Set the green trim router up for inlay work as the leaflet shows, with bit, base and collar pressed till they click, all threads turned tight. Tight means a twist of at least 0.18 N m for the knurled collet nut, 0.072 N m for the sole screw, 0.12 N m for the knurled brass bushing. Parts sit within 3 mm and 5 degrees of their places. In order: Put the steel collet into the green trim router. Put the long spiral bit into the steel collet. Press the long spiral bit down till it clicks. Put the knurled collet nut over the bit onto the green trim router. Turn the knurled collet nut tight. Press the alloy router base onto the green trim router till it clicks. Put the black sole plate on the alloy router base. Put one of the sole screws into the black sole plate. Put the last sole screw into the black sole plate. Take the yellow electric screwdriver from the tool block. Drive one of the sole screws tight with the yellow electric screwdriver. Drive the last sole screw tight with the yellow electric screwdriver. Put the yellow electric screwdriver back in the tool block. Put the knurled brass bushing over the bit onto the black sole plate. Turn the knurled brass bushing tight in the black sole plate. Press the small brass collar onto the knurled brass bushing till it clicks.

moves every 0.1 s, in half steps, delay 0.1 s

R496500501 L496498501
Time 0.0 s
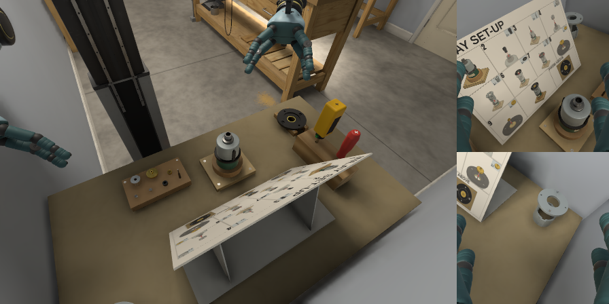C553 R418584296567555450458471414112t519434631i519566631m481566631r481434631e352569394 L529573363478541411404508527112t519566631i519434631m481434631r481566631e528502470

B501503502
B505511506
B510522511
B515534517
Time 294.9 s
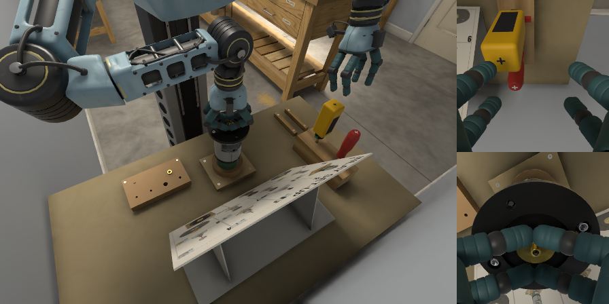C553 R502608350500600500598500517000t519493608i519507608m481508608r481494608e431556321 L579588371515595474586500551061t518538631i519461631m481462631r481539631e593535458

R499498503500360500500
R499498503500358500500t500501500r500501500
R499498503500358500500
R498500501500360500500
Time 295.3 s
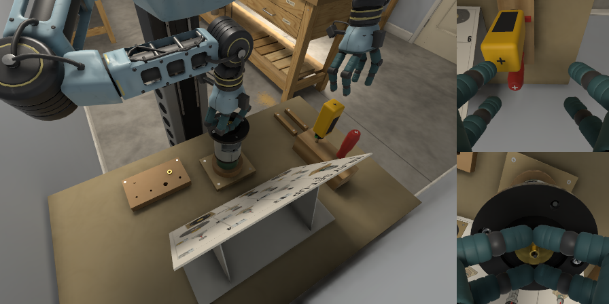C553 R502608350500600500555500584000t519493608i519507608m481508608r481494608e432553319 L579588371515595474586500551061t518538631i519461631m481462631r481539631e593535458

R498500501500360500500i500498500m500498500
R498500501500360500500r500502499
R500498500500360500500i500498499
R498498501500360500500
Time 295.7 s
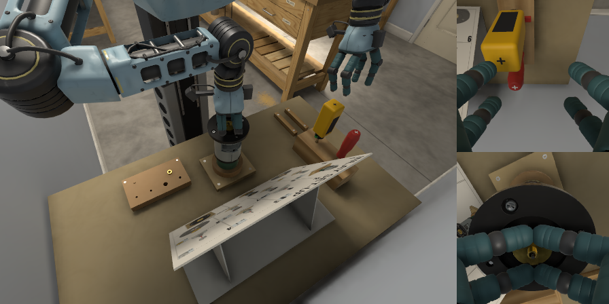C553 R502608350500600501477499597000t519493608i519507609m481508608r481494608e432550318 L579588371516595474586500551061t518538631i519461631m481462631r481539631e593535458

R498498501500360500500t500501499
R499502503499366498500
R499510503499404498500
R499518503
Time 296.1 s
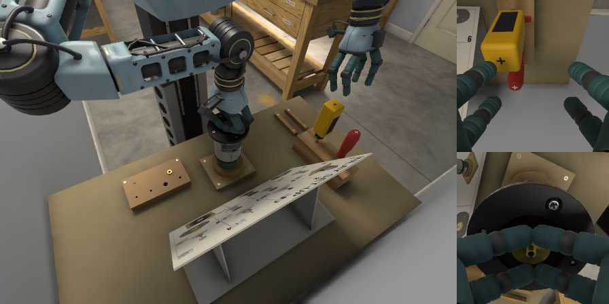C553 R502609350500600501414500552000t519493608i519507608m481507608r481494608e433548317 L579588371515595474586500551061t518538631i519461631m481462631r481539631e593535458

R496516501500482500500
Rt500503499i500496498m500496498r500504498
Rt500507497i500490494m500491494r500510494
Rt500510493i500486489m500486489r500514489
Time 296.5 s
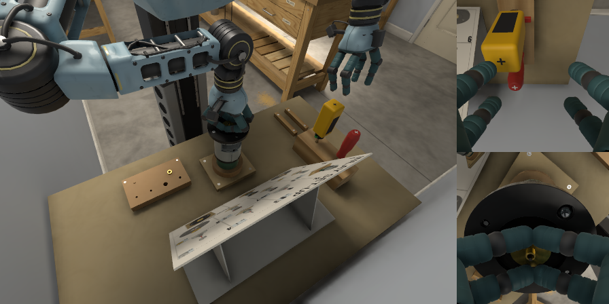C553 R502609350500600500408500539000t519494607i519506607m481507607r481495607e433547317 L579588371516595474586500551061t518538631i519461631m481462631r481539631e593535458

Rt500509494i500486490m500487490
Rr500513490
R494512502500526500500t500509495m500487491
R496516501500570500500
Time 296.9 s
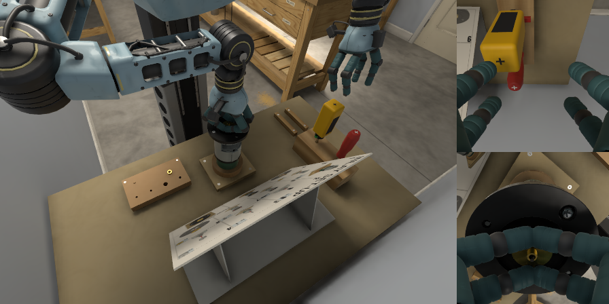C553 R502610350500600500408500539000t519495607i519505606m481506606r481496607e433547317 L579588371515595474586500551061t518538631i519461631m481462631r481539631e593535458

R496518501500610500500
R496518501501634502500
R496518501501640502500
R496518501503642501500
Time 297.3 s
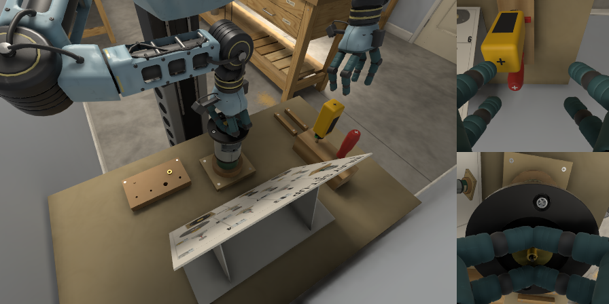C553 R502610350500600500445500584000t519495607i519505606m481506606r481496607e433550318 L579588371516595474586500551061t518538631i519461631m481462631r481539631e593535458

R496520501500644500500
R496520501500644500500
R496518501500644500500
R496518499503644501500
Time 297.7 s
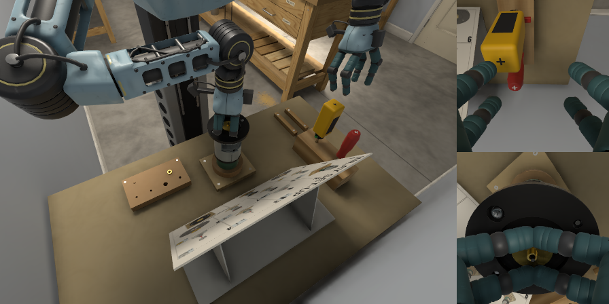C553 R502610350500600499523501597000t519495606i519505606m481505606r481496607e432553320 L579588371515595474586500551061t518538631i519461631m481462631r481539631e593535458

R496520499502644499500
R494520500500644500500
R494518500500644500500
R494518500501644502500
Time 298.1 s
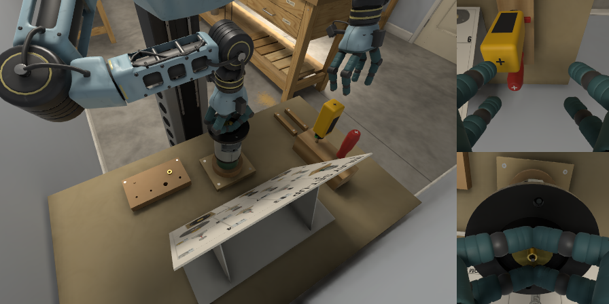C553 R502610350500600500586500550000t519496606i519505606m481506606r481496606e431558322 L579588371515595474586500551061t518538631i519461631m481462631r481539631e593535458

R494520500503644501500
R494520500500644500500
R494520500500642500500
R494520500500644500500
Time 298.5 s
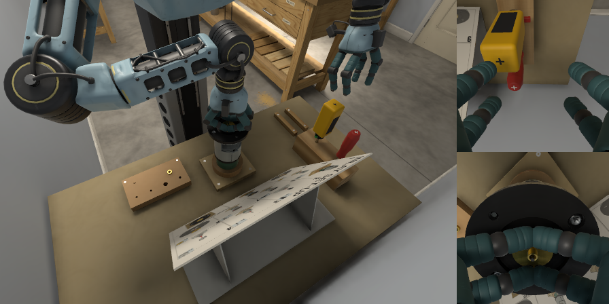C553 R502610350500600500596500472000t519495606i519505606m481506606r481496606e430562324 L579588371515595474586500551061t518538631i519461631m481462631r481539631e593535458

R494520500501644502500
R496520499501644502500
R497520497501644502500
R497520497500646500500
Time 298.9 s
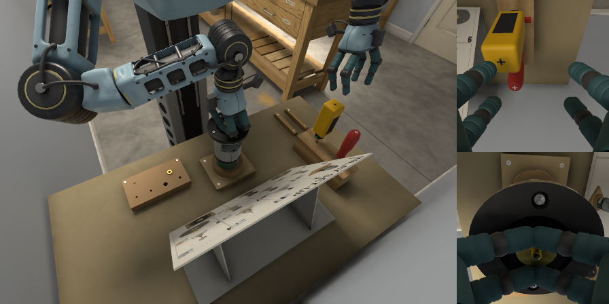C553 R502610351500600500546500411000t519495606i519505606m481506606r481496606e430568328 L579588371516595474586500551061t518538631i519461631m481462631r481539631e593535458

R497520497500646500500
R497522497501646502500
R496520499501644502500
R496520499501646502500
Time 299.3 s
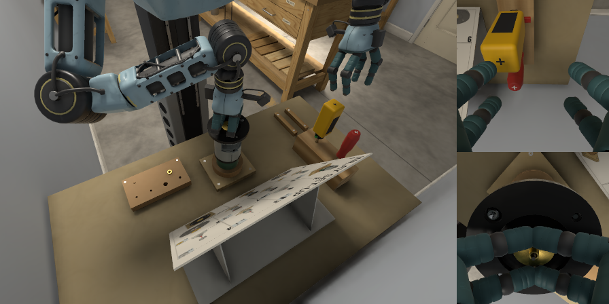C553 R502610350501600500467500406000t519495606i519505606m481506606r481496606e429574333 L579588371515595474586500551061t518538631i519461631m481462631r481539631e593535458

R495520498501622502500
R495520498501578502500
R493520498
hold
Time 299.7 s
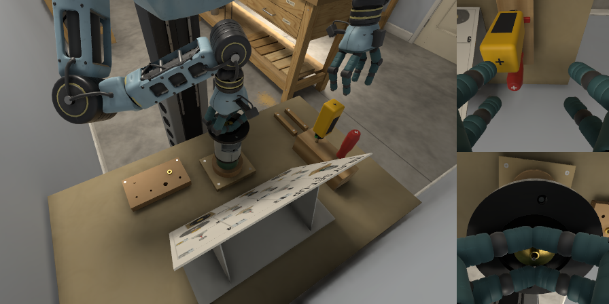C553 R502610351501600500419501441000t519495606i519505606m481506606r481497606e430580340 L579588371515595474586500551061t518538631i519461631m481462631r481539631e593535458

R497500497500498500500
hold
hold
Rm500487490r500513490
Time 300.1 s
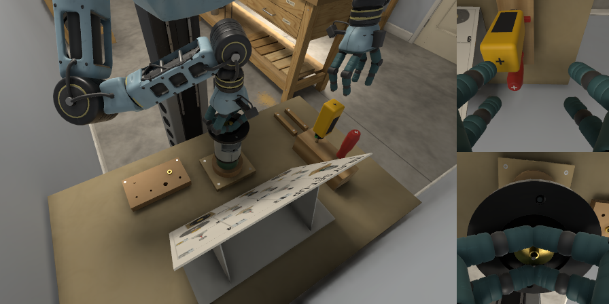C553 R502609350501600500419501441000t519495607i519505607m481506607r481496607e431580340 L579588371515595474586500551061t518538631i519461631m481462631r481539631e593535458

Ri500486489
Rt500509493
R498510501
R498514501
R498518501500504500500r500513489
R497518499500506500500
R497518499500512500500
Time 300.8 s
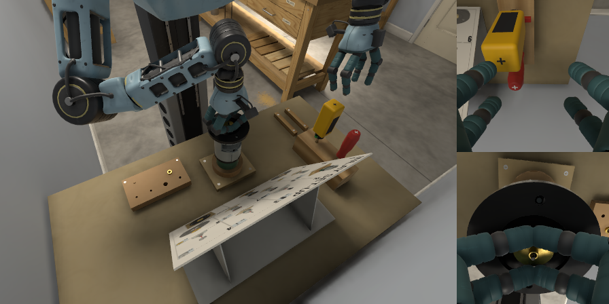C553 R502610350501600500419501441000t519496607i519505607m481506607r481496607e430580340 L579588371516595474586500551061t518538631i519461631m481462631r481539631e593535458

R497520499503516501500t500509494r500513490
R497520499503520501500
R496520499503522501500
R496520499501520502500i500487490
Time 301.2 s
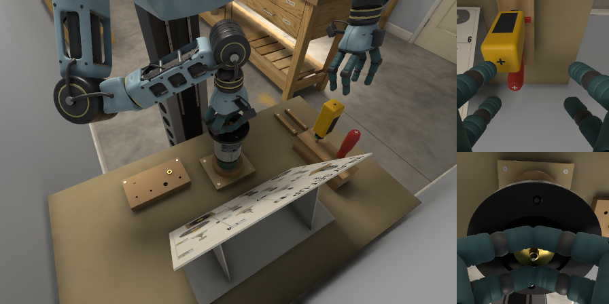C553 R503610350502600500416501446000t519495607i519505607m481506606r481497606e430580341 L579588371516595474586500551061t518538631i519461631m481462631r481539631e593535458

R496520499501516502500
R496520499501514502500
R496520499501512502500
R496520499500512500500
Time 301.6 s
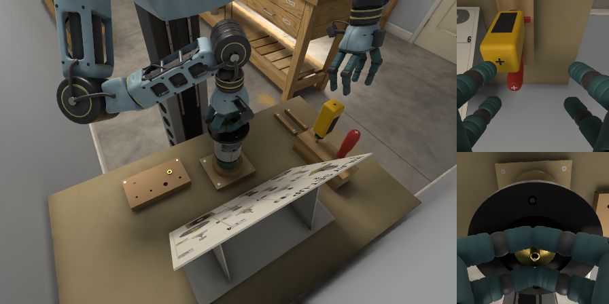C553 R503610350501600500411501454000t519495607i519505607m481506606r481497606e431581342 L579588371515595474586500551061t518538631i519461631m481462631r481539631e593535458

R497500499500498500500
hold
hold
hold
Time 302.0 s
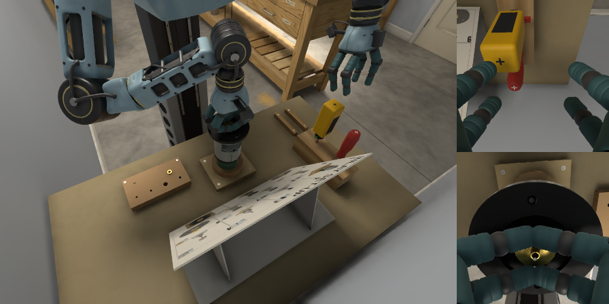C553 R503609350501600500411501454000t519496607i519505607m481506607r481496607e431582342 L579588371515595474586500551061t518538631i519461631m481462631r481539631e593535458

Ri500486489
R496494499500500500500t500508494i500487490m500487490r500512490
R497470497500490500500t500501497i500495495m500495495r500504495e506480475
R488448491500474500500t500491500i500507500m500507500r500492500e501458449
R471442478500442500500t500485501i500514501m500514501r500484501e476422419
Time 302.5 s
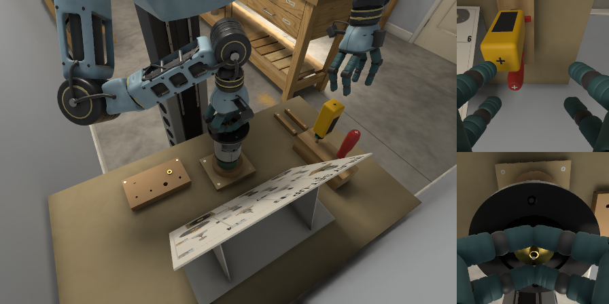C553 R503608350501600500412501452000t519495608i519505608m481506608r481496608e431581341 L579588371515595474586500551061t518538631i519461631m481462631r481539631e593535458

R449454463500414500500i500514502m500513502e440390409
R428476457501394502500e409376422
R415496458503388501500e394386452
R409514464503386501500e390402483
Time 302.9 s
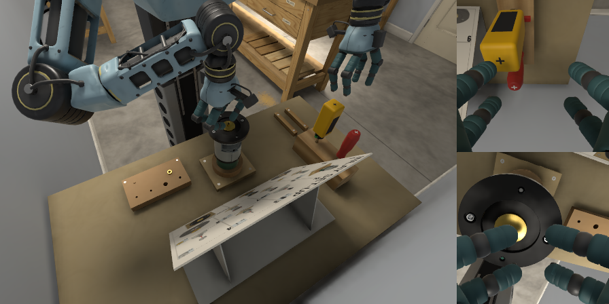C553 R496600345501600499439500421021t519481609i519518609m481518609r481482609e424566328 L579588371515595474586500551061t518538631i519461631m481462631r481539631e593535458

R412528472501386502500
R416542479500386500500
R420552484500386500500
R425560486500386500500
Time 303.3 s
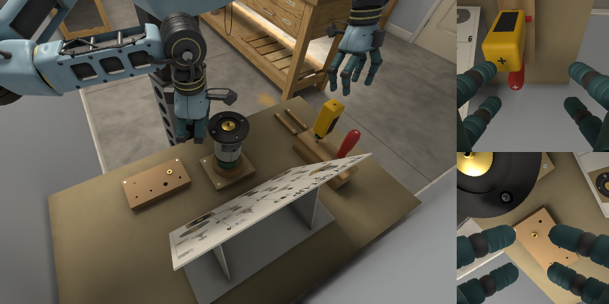C553 R482604340501600501501500400023t519480609i519520609m481520609r481480609e406550326 L579588371515595474586500551061t518538631i519461631m481462631r481539631e593535458

R431566490498384501500
R439572494498384501500
R444578498498384501500
R451584500500386500500
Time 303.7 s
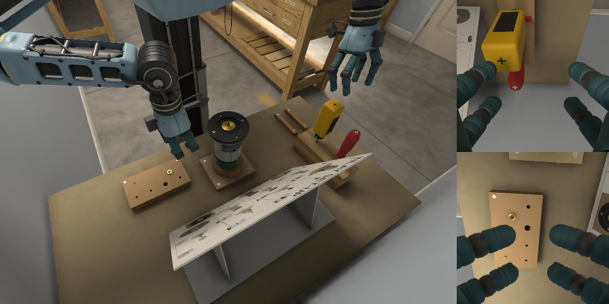C553 R470615337500600501562500422023t519480609i519520609m481520609r481480609e396541330 L579588371515595474586500551061t518538631i519461631m481462631r481539631e593535458

R458588502500386500500
R466590501500386500500
R473590503498386501500
R482588502497390499500
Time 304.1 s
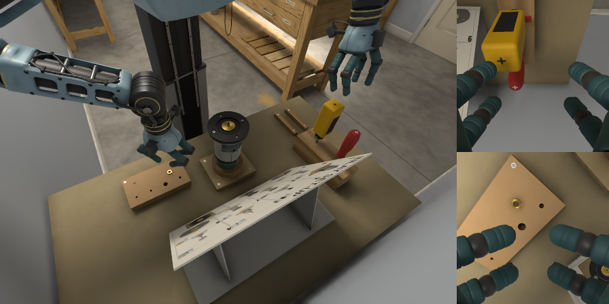C553 R463630337500600501597500477023t519480609i519520609m481520609r481480609e394541331 L579588371515595474586500551061t518538631i519461631m481462631r481539631e593535458

R487582505499402498500
R493572505500426500500
R495556504500452500500
R499534503498476501500
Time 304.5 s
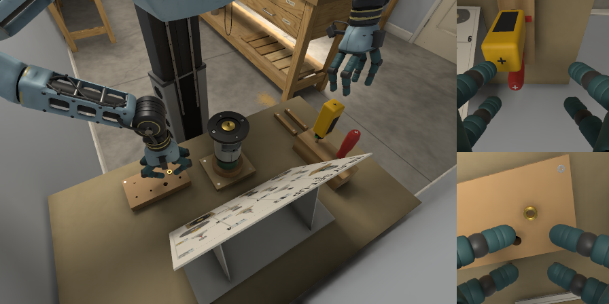C553 R460644337500600501594500534023t519480609i519520609m481520609r481480609e396547332 L579588371516595474586500551061t518538631i519461631m481462631r481539631e593535458

hold
hold
hold
R499498503500500500500
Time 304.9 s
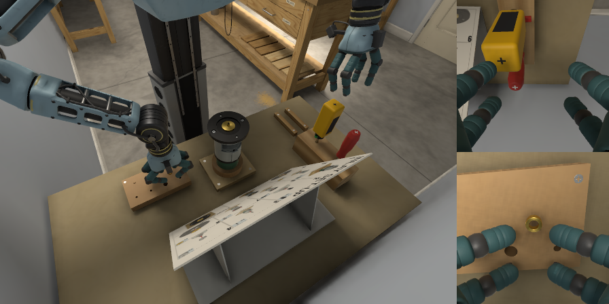C553 R460648337500600500590500544023t519480609i519520609m481520609r481480609e397550332 L579588371516595474586500551061t518538631i519461631m481462631r481539631e593535458

hold
R499502503
R500512500
R502518499
R502520499
R500514500
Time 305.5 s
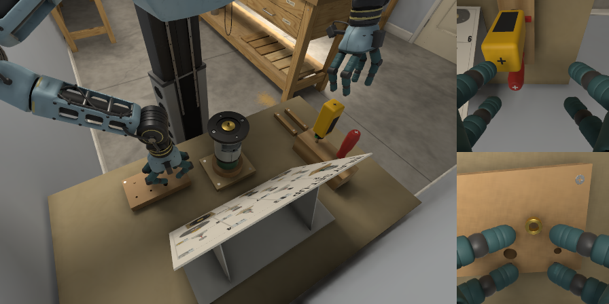C553 R460650337500600500590500544023t519480609i519520609m481520609r481480609e398551333 L579588371516595474586500551061t518538631i519461631m481462631r481539631e593535458

hold
hold
hold
Rt500502500i500497500m500498500r500502500
Rt500505500i500495500m500495500r500505500
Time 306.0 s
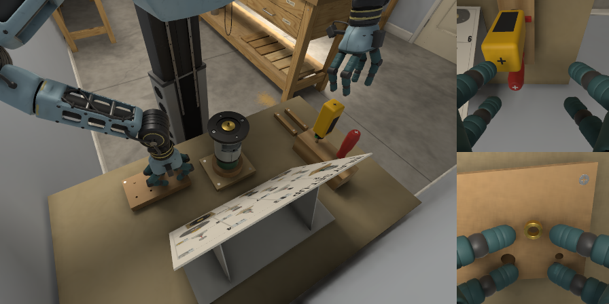C553 R460652337500600500590500544023t519480609i519520609m481520609r481480609e398553333 L579588371516595474586500551061t518538631i519461631m481462631r481539631e593535458

Ri500495500
Rt500505500i500495500m500495500r500505500
Rt500505500i500495500m500495500r500505500
Rt500505500i500495500m500495500r500505500
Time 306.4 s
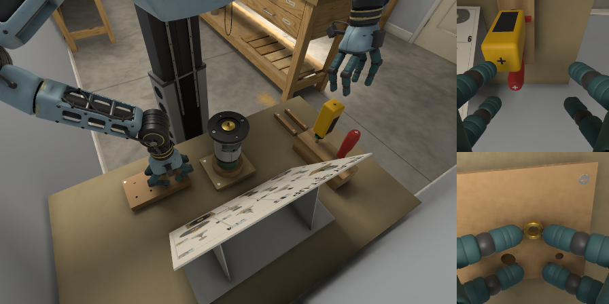C553 R460652337500600500590500544012t519486609i519514609m481515609r481485609e398553333 L579588371516595474586500551061t518538631i519461631m481462631r481539631e593535458

Rt500505500i500495500m500495500r500505500
Rt500505500i500495500m500495500r500505500
Rt500499500i500500499m500495500r500505500
Ri500501500m500495500r500505500
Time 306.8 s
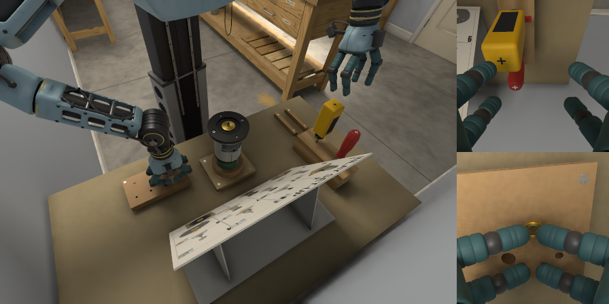C553 R460652337500600500590500544004t519490610i519510610m481509609r481491609e398552333 L579588371516595474586500551061t518538631i519461631m481462631r481539631e593535458

Rt500501499i500499499m500498500r500503500
Rt500503499i500496498m500499498r500501499
Rt500504498i500495497m500497497r500502497
Rt500504498i500494497r500503497
Ri500493496m500496497r500503497
Rt500505497m500496497r500504497
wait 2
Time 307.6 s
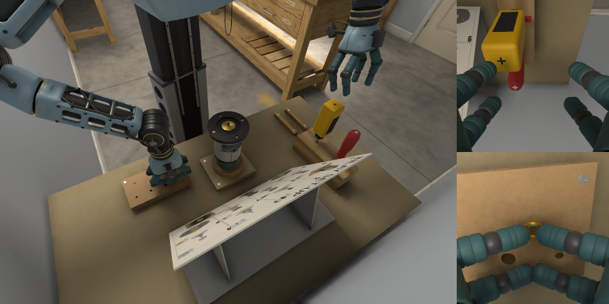C553 R460652337500600500590500544004t519490609i519510609m481506608r481494608e398552333 L579588371516595474586500551061t518538631i519461631m481462631r481539631e593535458

R501480502499496498500
R503456501497492499500
R506420500497486497500
R512396498495480498500i500492494m500496497
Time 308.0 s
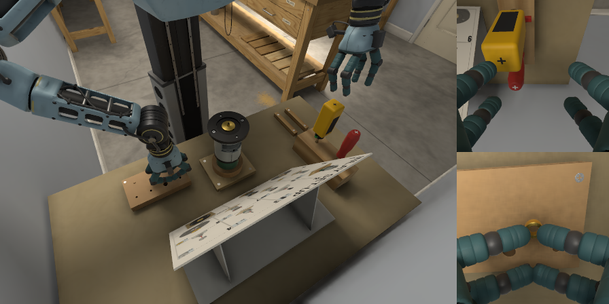C553 R461648337500600500589500546004t519491609i519511610m481506608r481494608e397551332 L579588370516595474586500551061t518538631i519461631m481462631r481539631e593535458

R524378496494474496500
R534370494492470496500
R549370494492470496500
R559374494494470496500
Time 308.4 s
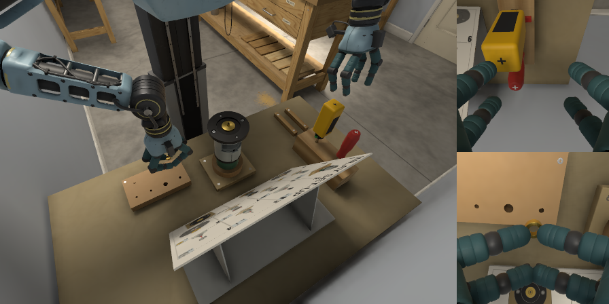C553 R465628336503600496581500559004t519491609i519511610m481506608r481494608e395541331 L579588371516595474586500551061t518538631i519461631m481462631r481539631e593535458

R573382496494470496500
R586388497494468494500
R599400504494468494500
R610412512495468493500
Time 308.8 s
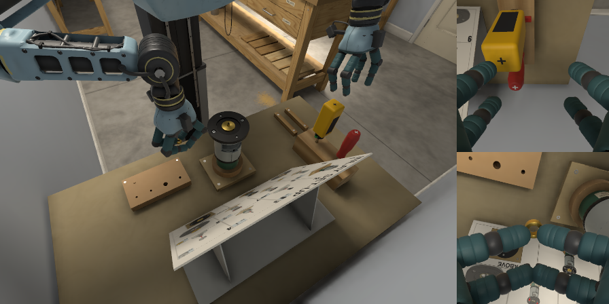C553 R477608335507600493570500572004t519491609i519511610m481506608r481494608e398540329 L579588371516595474586500551061t518538631i519461631m481462631r481539631e593535458

R617432527495470493500
R620454541495470493500
R608486560495470493500e624564486
R588516571495472493500e603554498
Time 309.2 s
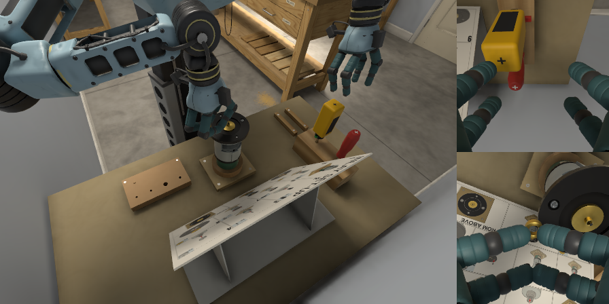C553 R497598339511599493556500583004t519491609i519511610m481506608r481494608e415553323 L579588370516595474586500551061t518538631i519461631m481462631r481539631e593535458

R555540561495478493500
R525548542498484494500
R505536521499492496500
hold
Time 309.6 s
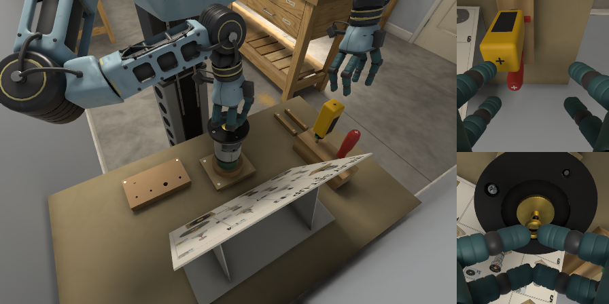C553 R506604348515599492545500589004t519491609i519511610m481506608r481494608e428560324 L579588371515595474586500551061t518538631i519461631m481462631r481539631e593535458

R497506503
hold
Rt500504498i500491493
hold
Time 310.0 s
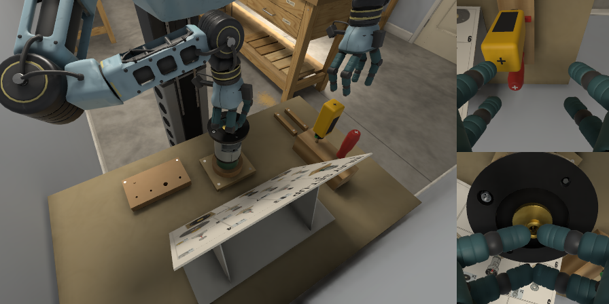C553 R506605348516598492544500590004t519491609i519511610m481506608r481494608e428561324 L579588371516595474586500551061t518538631i519461631m481462631r481539631e593535458

hold
R498500501
R500502500
R500504500
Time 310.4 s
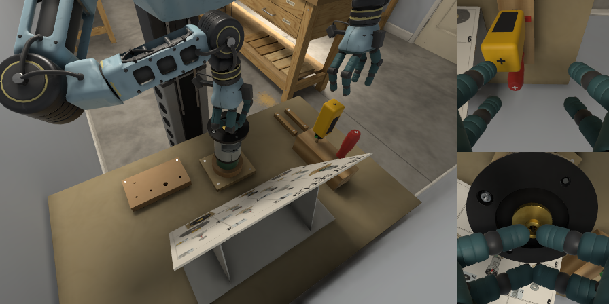C553 R506605348516598492544500590004t519490610i519510609m481506608r481494608e427561324 L579588371515595474586500551061t518538631i519461631m481462631r481539631e593535458

hold
R500504500
R502504499
R502504499501500502500
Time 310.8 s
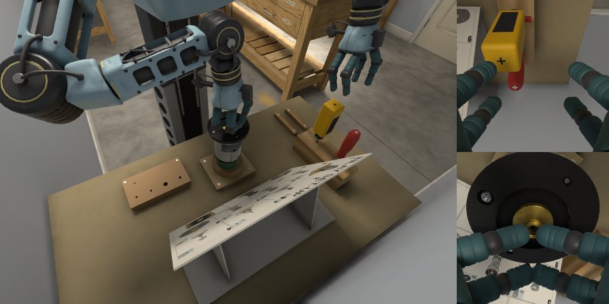C553 R506606348516598492544500590004t519490610i519510609m481506608r481494608e427561324 L579588371516595474586500551061t518538631i519461631m481462631r481539631e593535458

R502504499505500507500
R500502500507500513500
R500504500508500516500
R500504500508500516500
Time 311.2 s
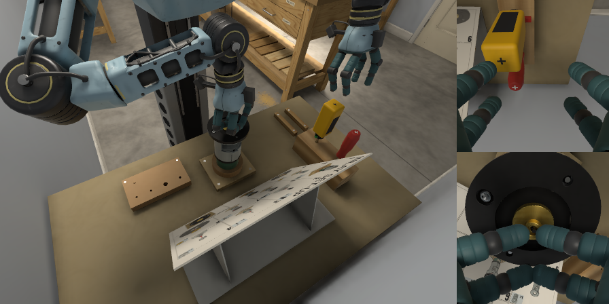C553 R507606348511599495544500590004t519490610i519510609m481506608r481494608e429562324 L579588371516595474586500551061t518538631i519461631m481462631r481539631e593535458

R501504502507500513500
R498504501505500509500t500505496i500493495
hold
hold
